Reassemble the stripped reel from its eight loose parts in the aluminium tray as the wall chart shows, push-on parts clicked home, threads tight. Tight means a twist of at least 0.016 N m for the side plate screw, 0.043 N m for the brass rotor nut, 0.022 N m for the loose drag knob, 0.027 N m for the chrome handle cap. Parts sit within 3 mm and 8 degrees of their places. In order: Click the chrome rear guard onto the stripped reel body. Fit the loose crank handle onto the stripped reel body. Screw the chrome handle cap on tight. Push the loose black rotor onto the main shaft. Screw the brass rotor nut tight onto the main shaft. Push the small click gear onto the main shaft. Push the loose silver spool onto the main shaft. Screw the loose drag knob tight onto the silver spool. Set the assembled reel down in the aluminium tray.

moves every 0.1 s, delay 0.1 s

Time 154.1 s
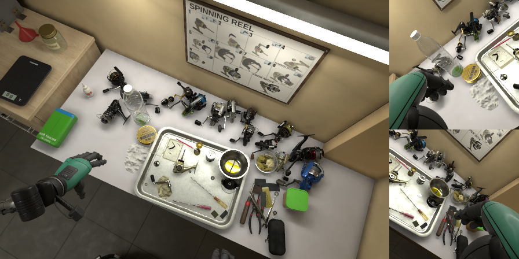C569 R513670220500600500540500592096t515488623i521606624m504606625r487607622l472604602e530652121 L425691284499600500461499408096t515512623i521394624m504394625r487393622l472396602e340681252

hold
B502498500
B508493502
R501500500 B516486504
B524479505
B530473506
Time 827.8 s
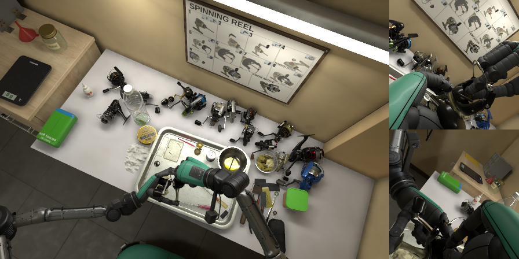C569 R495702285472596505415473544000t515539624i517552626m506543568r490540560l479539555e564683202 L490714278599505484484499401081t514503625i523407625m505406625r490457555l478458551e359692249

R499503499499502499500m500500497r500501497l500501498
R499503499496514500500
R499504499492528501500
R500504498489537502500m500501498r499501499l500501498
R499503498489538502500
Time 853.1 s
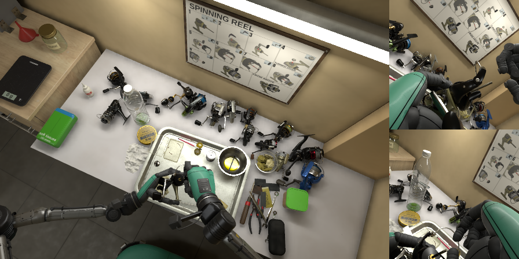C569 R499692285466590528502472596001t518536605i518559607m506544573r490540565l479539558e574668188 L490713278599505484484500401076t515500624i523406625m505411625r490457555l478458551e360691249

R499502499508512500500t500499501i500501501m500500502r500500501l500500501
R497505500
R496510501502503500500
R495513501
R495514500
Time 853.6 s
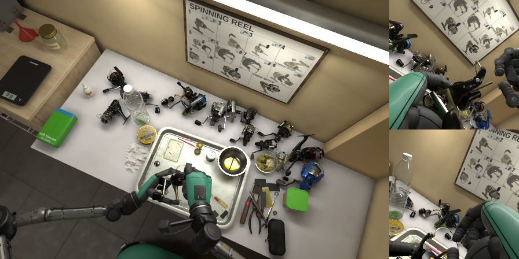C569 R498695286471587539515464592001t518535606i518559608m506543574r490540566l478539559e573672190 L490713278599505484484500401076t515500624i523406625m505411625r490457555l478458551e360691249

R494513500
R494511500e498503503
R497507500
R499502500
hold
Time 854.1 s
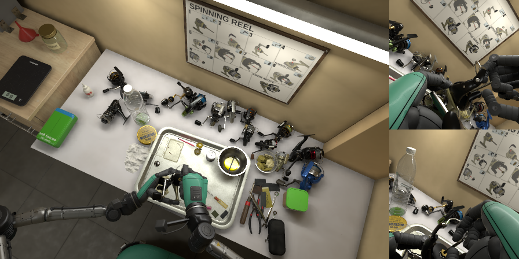C569 R496700286471587539515464592001t518535606i518559608m506543574r490540566l478539559e572674191 L490713278599505484484500401076t515500624i523406625m505411625r490457555l478458551e360691249

hold
hold
R499502501501496500500
R499505501503493500500
R499507501503491500500
R499506500503491499500
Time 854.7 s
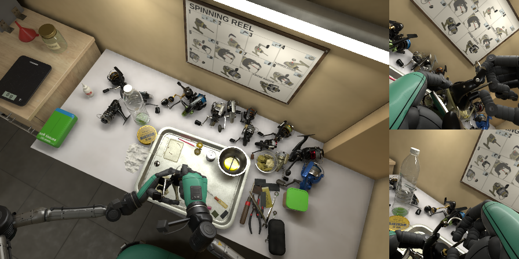C569 R495702287469586540509461592001t518535606i518559608m506543574r490540566l478539559e573675189 L490713278599505484484500401076t515500624i523406625m505411625r490457555l478458551e360691249

R498505500502493499500t500502499i500498499m500500499
R498504500501496500500t500501500i500499500m499500500
R498504500500497500500t500503499i500498499m500500499
R499503500500497500500t501505498i501496498m500500497r500500497l501500498
Rt500507497i501493497
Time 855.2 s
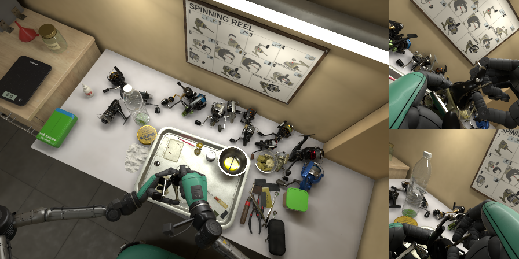C569 R494705287466586538500459591000t518537605i519558607m506543574r490540566l478539559e573675188 L490713278599505484484500401076t515500624i523406625m505411625r490457555l478458551e360691249

R500500500m500500497r500500497l501501497
Rt499496502i499502502m500500502r500500502l500500502
Rt499495503i499503502r500500502l500500502
Ri499504502 Lt505460497i497529499m502509500
Rt500497501m500500502r500500501l500500501
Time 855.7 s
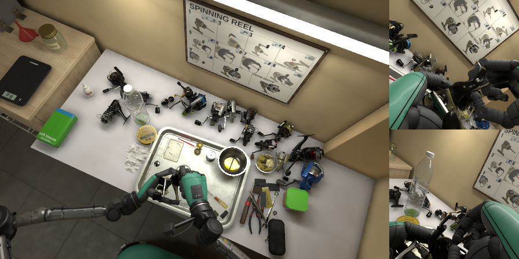C569 R494705287466586538499459591000t517536606i518558608m506543573r490540565l479539559e573675188 L490713278599505484484500401076t514500624i523406625m505411625r490457555l478458551e360691249

Rt500497501i500501500
Rt500499499i500500499
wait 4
R499501500499500500500
R499502500
hold
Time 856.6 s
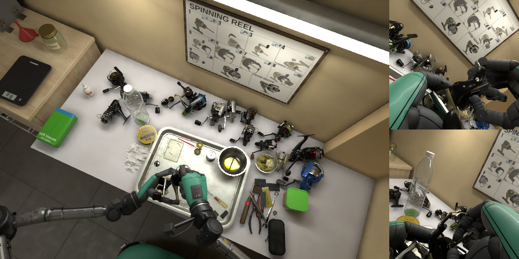C569 R494705287466586537499460592002t517534606i518559608m506543574r490540566l479539559e573675189 L490713278599505484484500401076t515500625i523406625m506411625r490457555l478458551e360691249

hold
Rt501500501
hold
Rt500502501i500497500
Rt500504500i501495500
hold
Ri500500499
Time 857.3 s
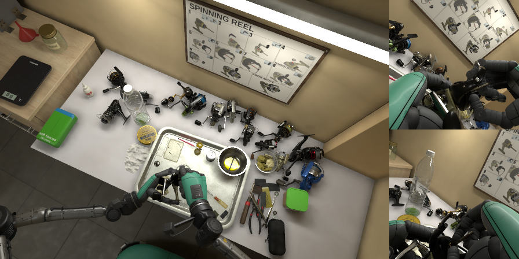C569 R494705287466586537499460592000t517537606i519557608m506543574r490540566l479539559e573675188 L490713278599505484484500401076t515500625i523406625m506411625r490457555l478458551e360691249

Rt500500499i500498498m500500499
Rt501503497i501495497m500500497r500501498l500500498 Lt505460496i498528499m500509499
Rt501506496i502491496r500500497l501500497
Rt501508496m500500497r500500497
Rm500500497r500500497l501501497
Rm500500497r500500497
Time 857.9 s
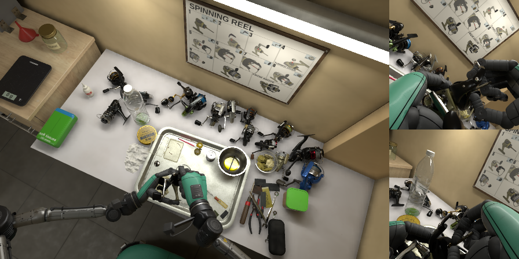C569 R494705287466586537499460592000t518537606i520555607m506543570r490540562l479540556e573675188 L490713278599505484484500401076t516500625i522406625m506411625r490457555l478458551e360691249

Ri500494497m500500497r500500497l500500498
Ri500493497m500500497r500500497l500500498
Rt502508496m500500497l500500498
Rt502509495m500500497r500501498l500501498
Rm500500497r500501498l500501498 Lt503460496i499529499
Rm500501498
Rr500501499l500501499
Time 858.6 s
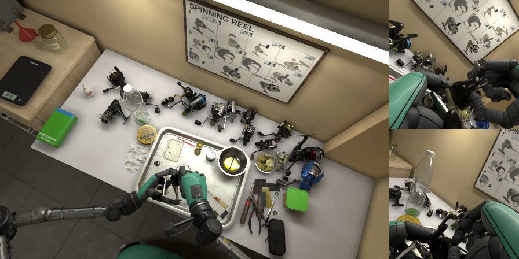C569 R494705287466586537499460592000t517537606i519555607m507544564r490541557l478541552e573675188 L490713278599505484484500401076t516500625i523406625m506411625r490457555l478458551e360691249

Rm500501499l500501499
Rm500501499r499501499
Rr499501499
Rt502507496i501494497r499501499
Rt502505497i501496498m500500501r500501500l501500501
Rt501503498i500498499m500499502r500500502l501499502
Rm500499504r500499503l501499503
R500501500499502500500t501503499i500498500m500499504r500499503l500499503
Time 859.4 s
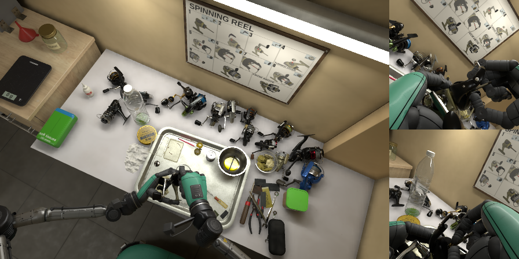C569 R494705287466586537499460592000t517537605i519555607m507544564r490542557l479541552e573675188 L490713278599505484484500401076t515500625i523406625m506411625r490457555l478458551e360691249

R500501500498505500500r500499502l500499502
R499501499497508500500m500500502r500500502
R499501499496509500500 Lt502460497i499528500
R499502499495512501500t501503498m500500501l501500501
R499501499494515501500t500500499i500498499e492497515 Lt503460496i499529499
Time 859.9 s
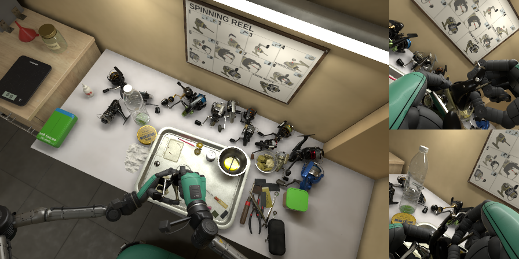C569 R494705287469588537509464593000t518539605i519554607m507544568r490541561l478540555e572676192 L490713278599505484484500401076t514499625i523406625m506411625r490457555l478458551e360691249

R499501499493518501500
R499501499492519501500
R499501499492519501500
R499501499492519501500
R499501499492519500500
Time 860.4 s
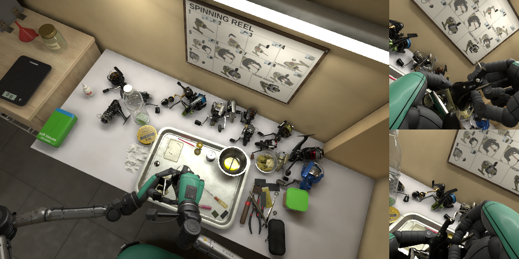C569 R494705286477591534538476589000t518538604i519554607m507543568r490542561l479540555e565675201 L490713278599505484484500401076t513500625i523406625m506411625r490457555l478458551e360691249

R499501500492519500500t500501501e483494522 Lt506460496
R499501500494515500500
hold
Rt500501500
R500501499
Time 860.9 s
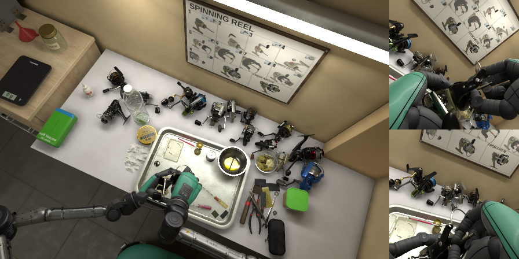C569 R494705286483594530558485580000t518538605i519554607m507544568r490542561l479540555e560673208 L490713278599505484484500401076t514500625i523406625m506411625r490457555l478458551e360691249

hold
Lt507460496
R499501499500499500500t500501500i500499500
R499501499501498500500t500499500i500501500
R500501498t500498500
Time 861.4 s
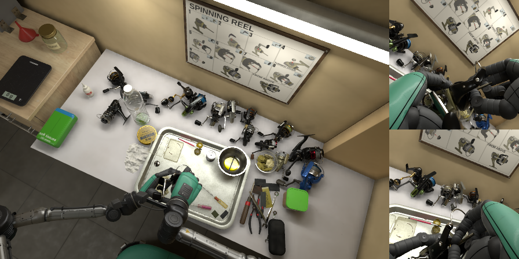C569 R494705286483594530558485580000t518539605i519554607m507544568r490542561l479540555e560673208 L490713278599505484484500401076t515500625i523406625m506411625r490457555l478458551e360691249

R500501498502497499500t500497500i500502500
R500501499503492499500
R500501499505487499500
R500501499506484499500t500498501
R501500499507483499500
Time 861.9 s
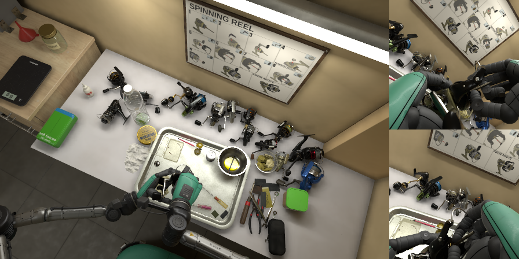C569 R494705286481593533547479586000t518537604i519557607m507544568r490542561l479540555e564674203 L490713278599505484484500401076t516500625i523406625m506412625r490457555l478458551e360691249

R501501500507483499500t500498502
R500501500506483499500t500499501
R500501500506483499500t500501500e512500482
R500501500506484500500
R501500500504490500500
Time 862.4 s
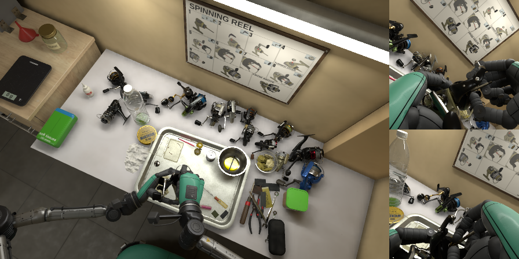C569 R494706287473589536520469593000t518537605i519557607m507544568r490542561l479540555e570675194 L490713278599505484484500401076t516500625i523406625m506412625r490457555l478458551e360692249

R500500499502496500500
Rt499500501
Ri499499499
Rt500499501
Rt500500501i500499500m500500506r500499505l500499504
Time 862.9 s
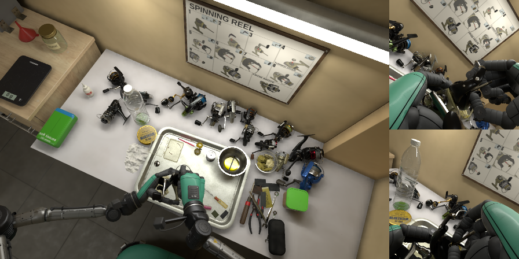C569 R494705287471588536514466593000t517537605i519557607m507544568r490542561l479540555e571675193 L490713278599505484484500401076t516500625i523406625m506412625r490457555l478458551e360691249

R500501501t501502499i501497499m500500503r500499503l500499502
R500500502t501505498i501494498m500500499r500500499l500500499
R500500502
R500500502t500506498m500500497 Lt503460497i499527500m499509500
R500500502m500500497r500500497l501501498
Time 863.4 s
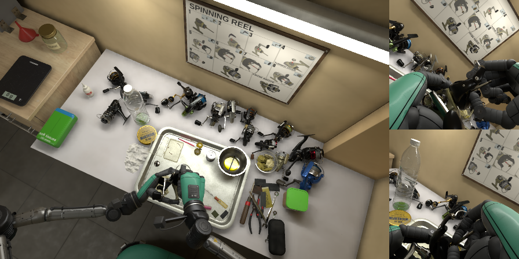C569 R494705287471588536514467593000t518537606i519556607m507543569r490541561l478540555e571675193 L490713279599505484484500401076t517499625i523406625m506411625r490457555l478458551e360691249

R500500502m500500497l501501498
Rt501507496m500500497r500501497l500501498 Li499529499
Rt500504498i500499500m500501497r500501497l500500498
Rm500501499r500501499l500500499
Rm500500501r500500501l500500501
Rm500500502 Lt501461496
R499501501499503500500m500500502
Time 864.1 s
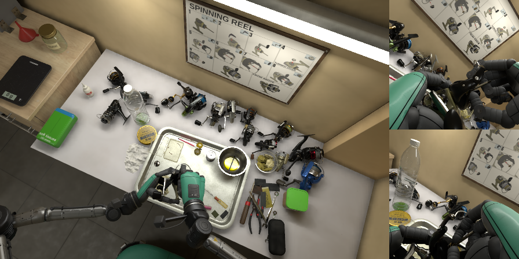C569 R494705288471588536514466593000t518537606i519556606m507544566r490542559l478541553e571675193 L490713279599505485485499401076t517499625i523405625m505411625r490457555l478458551e360691249

R499501502497507500500m500500502r500500501l501499501
R499501502496509501500i500500501
R500501502495510501500 Lt501462496i500528500
R500501502495513501500
R500500501494517500500i500499500e487495519
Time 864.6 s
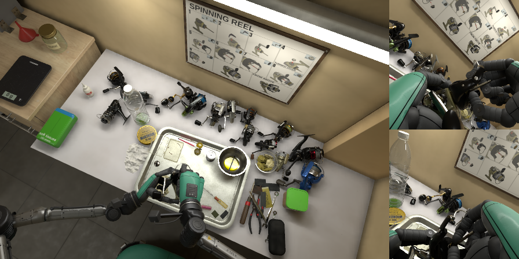C569 R494706288474590534529473592000t517537606i519557607m507544567r490542560l479540554e568675198 L490713279599505485485499401076t516498625i523405625m505410625r490457555l478458551e360691249

R500500501493519500500t501505498i500498499
R500500501493520500500t501505497i500497498m500500499r500500499l500501499
R500501501493519501500t501506497m500500498r500501498l500501498
R500500501495517500500i500496499m500500497
R500500501497511500500t502507497i501496499r500501498l500501498
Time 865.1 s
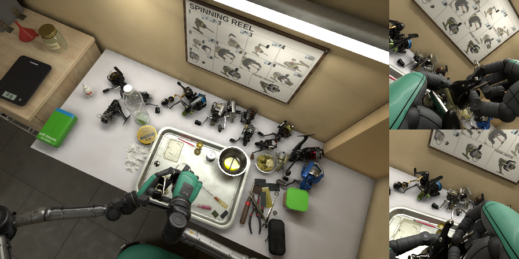C569 R494706287483594530556484581000t517536605i519556607m507544566r490542558l479541553e560674208 L490713279599505485485499401076t515498625i523405625m505410625r490457555l478458551e360691249

Rm500501498r499501498
hold
Ri500497499m500501499l500500499
Rr500500499
Rm500500499
Rt501506497i500498499
R500500500t500502499i500499500
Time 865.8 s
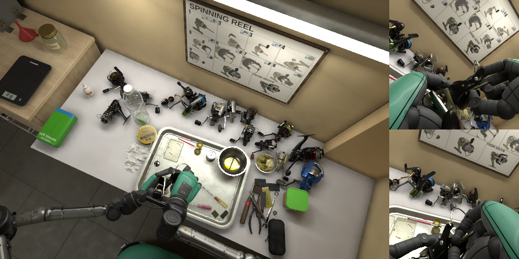C569 R494706287484594530559485579000t517536605i519556607m507545563r490543556l478542551e559674209 L490713279599505485485499401076t515498625i523405625m505410625r490457555l478458551e360691249

R500500499501499499500t500499500i500501500m500500501
R500500498502496499500t500498500 Lt502462496i500531499
R500500498504492499500i500501500
R500500498507482499500i500501500e519501479
R501501499510471499500
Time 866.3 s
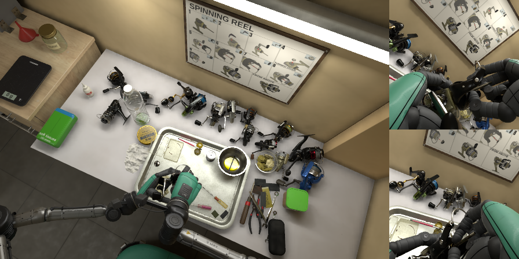C569 R493706287482593533549479585001t517535605i519557607m507545564r490543556l478542551e562674205 L490713278599505484484500401076t513499625i524406625m506411625r490457555l478458551e360691249

R502501500512465499500t500499501
R503501500512465499500
R502500501511470499500e518500470
R501501501509476499500t500498502i500498501m499499511r500497510l501497509
R500500502506486500500i500496501 Lt505461496
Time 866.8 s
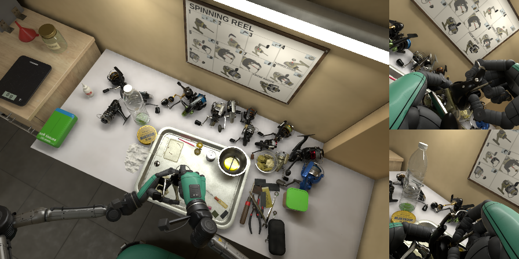C569 R494706287466587536500462593001t517535605i519557607m507544566r490542558l478541553e573675190 L490713278599505484484500401076t513499625i524406625m506411625r490457555l478458551e360691249

R500501502
R499501502
R499501502t500502499i500498498m501500500
R499501502499502500500t501505498i501496497m500500497r500501498l500501498
R499501502498505500500t501507497i501494496r500500497l501500497
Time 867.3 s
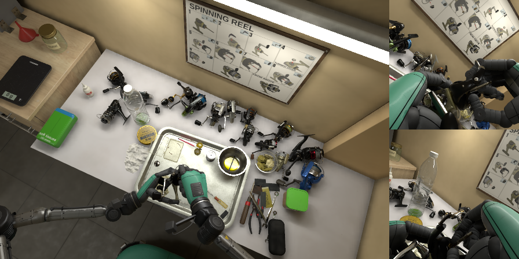C569 R494706288464586536496460592000t518535605i519555608m507544573r490540565l479539559e573675189 L489713279599505485485500401076t514499625i524405625m506411625r490457555l478458551e359691249

R499500501496512500500m500500497l501501497 Lt505461497i499528500
R499500501493519501500t500506498m500500497r500500497l501501497e491500517
R499500501492523501500m500500497r500500497
R498500501491525501500m500500497l500500498
R498500501491525501500m500500497r500501497l500500498
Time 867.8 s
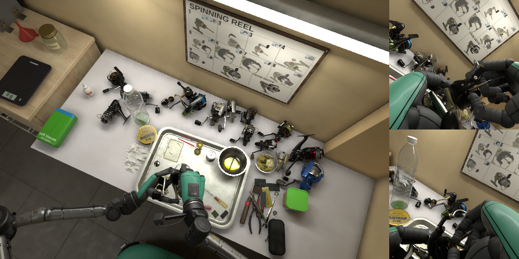C569 R494706288473590535525472593000t517535605i519555608m506544568r490540561l479540555e569675197 L489713279599505485485499401075t516498625i523405625m506411625r490457555l478458551e359691249

R499500500491525501500
R499500500491525500500m500500497r500501497l500501498e478494528
R499500501492523500500
R498500501495516500500t503506498m500500497r500501498l500501498
hold
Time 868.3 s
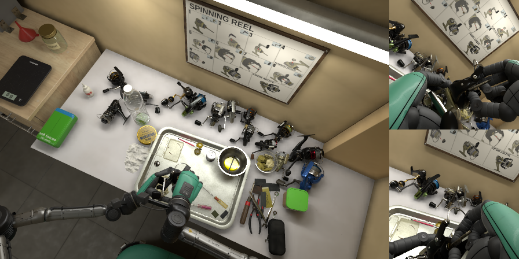C569 R494706287484594530558485580000t515535605i519554608m506544564r490541557l478541552e560673208 L489713279599505485485499401076t516498625i523405625m505411625r490457555l478458551e359691248

hold
Rm500501499r500501499 Lt502462496m500510499
hold
hold
R499500500499502497500t502503499i501497499
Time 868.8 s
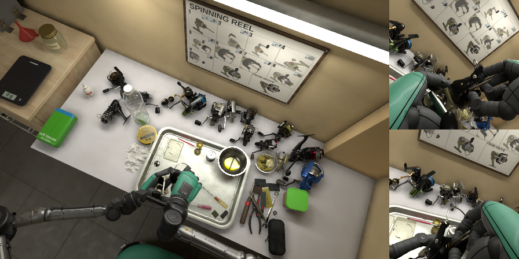C569 R494706287484594530559485579000t516535605i519554607m506545562r490543556l478541551e559673209 L489713279599505485485499401076t516498625i523405625m506411625r490457555l478458551e359691248

R498498498499502494500t499500500i500501501m500499500
R497498497500499495500t500499500i500502501
R497498497502494497500t500498500i499503500 Lt501462496i499531499
R499499498505482499500t501497501
R500499500508471500500e527502470
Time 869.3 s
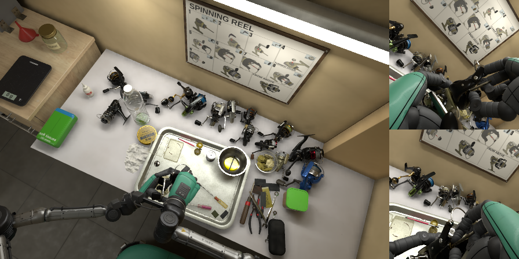C569 R493705286487594530551480584001t515535605i518557608m506544563r490543556l478541551e560673208 L489713278599505484484500401076t515499625i524406625m506411625r490457555l478458551e360691249

R502500500510465500500t500497501
R502500500511465499500
R501500500510469499500m500501501
R501500501508476500500t500498501e514498477
R501500501505486500500t499498501
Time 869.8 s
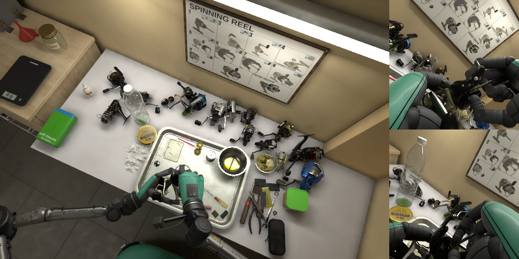C569 R494705287471590534501465594003t516533605i518557608m506544563r490543556l478541551e572674192 L490713278599505484484500401076t515499625i524406625m506411625r490457555l478458551e360691249

hold
hold
hold
R500500499502500502500t502503501i500496500m500499511r500498510l501498508
R500501499503500502500
R500501500502500502500t502504500i500495500
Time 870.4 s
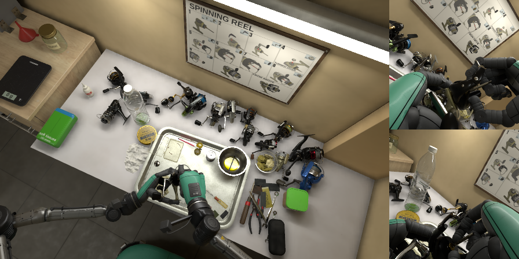C569 R494705287469588536498462592001t516533606i519556608m507543569r490541561l479540555e573674190 L490713278599505484484500401076t514499625i524406625m506411625r490457555l478458551e360692249

R499500501t501504500i500501500 Lt505461497
R499500501500501500500t501501499i500498499
R499500501t501503498i501496497m500500498r500500498l500500499
R499500501500501500500t501505497i501492496m500500497r500500497l500500497
Rt501506497m500500497
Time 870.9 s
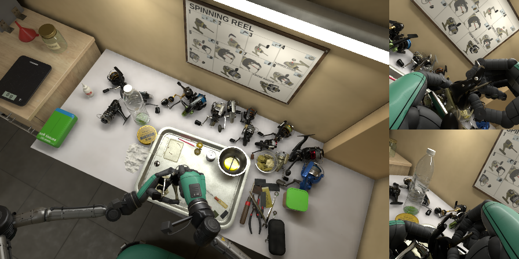C569 R494705288468587537499461592000t517535606i519554607m507544573r490541565l479539559e573675190 L490713279599505484484500401075t515499625i524406625m506411625r490457555l478458551e359691249

Ri501494497m500500497r500500497l501500497
Rm500500497r500500497l501501498
Ri501495498m500500497l501501498
R499501500498504500500t501503498i500498500m500500497r500500497l500500498
R499501500495511501500m500500497r500501498l500501498
R499501500494517501500m500500499l500501499
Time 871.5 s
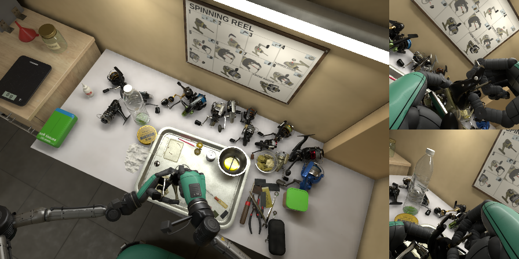C569 R494705288469588537502462593000t517534606i519553607m507544567r490541560l479540554e572675192 L490713279599505485485500401076t515499625i524406625m506411625r490457555l478458551e359691249

R499500500494519501500t501504498
R499500500493520501500r499500501l500500501 Lt505461497i498529500
R499500500493520501500m500500501
R499500500493519501500l500499501e484495522
R499501500493519500500 Li499531499
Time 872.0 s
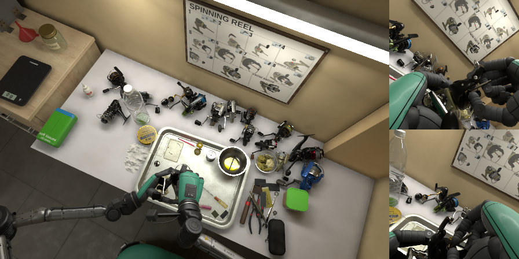C569 R494705287478591535533473591000t517535606i519553607m507544567r490541560l479541554e566675201 L490713279599505485485499401076t516499625i523405625m506411625r490457555l478458551e359691249

R499501500494520500500
R499501500494520500500 Lt503462496i499530499
R499501500495516500500 Li499528500
hold
R500501500499503500500
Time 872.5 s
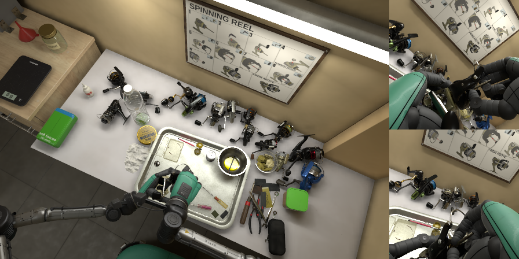C569 R494705287487594531558482579000t517535606i519553607m507544567r490541560l478540554e558674209 L490713279599505484484499401075t516499625i523405625m506411625r490457555l478458551e360691249

Li499529500
Rt500504498
Rt500503498i500499500
R499501499t500501499 Lt502462497i499530500
R499500498501500499500t500499500i500501500
R499500497502498499500t500498500 Lt501462496i499531499
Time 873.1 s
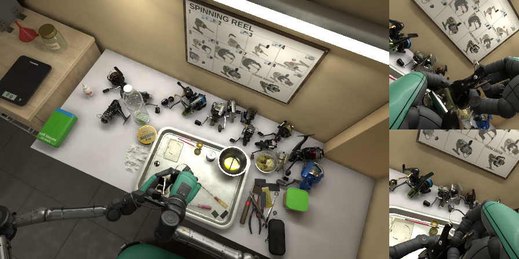C569 R494705287487594531559483579000t517535606i519553607m507544567r490541560l478540554e558674209 L490713278599505484484499401075t516499625i523405625m506411625r490457555l478458551e360691249

R500500497503493499500t500497500i500502500
R501501498506481499500e519500479
R502501499509471499500t500497501i499502500
R502501499511465498500
R502501499511465498500
